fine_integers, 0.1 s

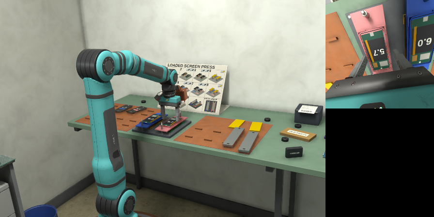R 550 -152 60, 0 0 -100, 33 94 0, 75. Base. Camera -1101 -532 683, 92 23 -32, 22 -97 -7
55036,-15214,5985,-5272,-30960,-23,7500,0,0,0

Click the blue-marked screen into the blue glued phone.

58120,-11178,7053,-5264,-30962,-27,7500,-9,-2,-1
